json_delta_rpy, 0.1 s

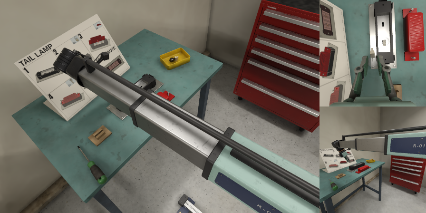R 901 -45 113, 0 -46 -89, -100 0 0, 23. Base. Camera 298 238 733, 46 -43 -78, -74 -67 -7

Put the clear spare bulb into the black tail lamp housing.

{"arm": {"position": {"x": -5.7, "y": -17.1, "z": 8.0}, "rotation": {"roll": 6.1, "pitch": 0.2, "yaw": -0.3}, "grip": 0.14}}
